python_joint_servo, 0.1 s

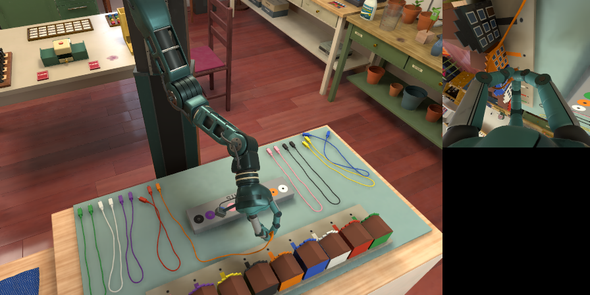R joints -41 27 64 -41 -44 -100, 560 367 947, 32 38 -87, -94 24 -24, 2, tips 0 -12 153, 1 1 149, -12 7 153. Torso joints 812. Base. Camera 1017 252 1708, -72 -1 -70, -2 100 0
arm.servo_j([-0.717, 0.476, 1.116, -0.717, -0.768, -1.742])
arm.gripper.move(0.002)
arm.move_thumb(0.000, -0.012, 0.153)
arm.move_index(0.001, 0.001, 0.149)
arm.move_middle(-0.012, 0.007, 0.153)
torso.move(0.812)
base.move(0.000, 0.000, 0.000)

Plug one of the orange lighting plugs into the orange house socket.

arm.servo_j([-0.712, 0.459, 1.014, -0.857, -0.629, -1.563])
arm.gripper.move(0.000)
arm.move_thumb(-0.001, -0.002, 0.148)
arm.move_index(-0.002, 0.000, 0.147)
arm.move_middle(0.001, -0.003, 0.145)
